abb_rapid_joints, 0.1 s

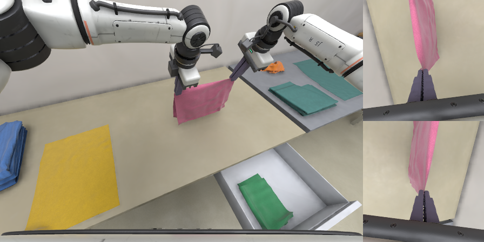R joints 87 34 -74 64 -102 79 -83, 679 -233 1043, 37 15 -92, 85 34 40, 3. L joints 107 3 -106 73 88 -81 2, 579 14 1043, 36 15 -92, -85 -35 -39, 2. Torso joints 409. Base. Head 0 50. Camera 147 0 1373, 64 0 -77, 0 -100 0
T_ROB_R: MoveAbsJ [86.6,33.8,-73.6,64.3,-101.7,78.6,-82.8], vmax, fine, tool0;
T_ROB_R: g_MoveTo 3.0;
T_ROB_L: MoveAbsJ [107.3,3.3,-106.1,73.4,87.9,-81.4,1.8], vmax, fine, tool0;
T_ROB_L: g_MoveTo 2.4;
Set_torso [408.6];
Set_base [0.0,0.0,0.0];
Set_head [0.1,50.0];

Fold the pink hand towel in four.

T_ROB_R: MoveAbsJ [85.8,34.6,-72.8,60.2,-101.5,75.7,-87.8], vmax, fine, tool0;
T_ROB_R: g_MoveTo 5.8;
T_ROB_L: MoveAbsJ [105.7,-2.5,-106.2,65.7,86.2,-81.0,0.5], vmax, fine, tool0;
T_ROB_L: g_MoveTo 5.2;
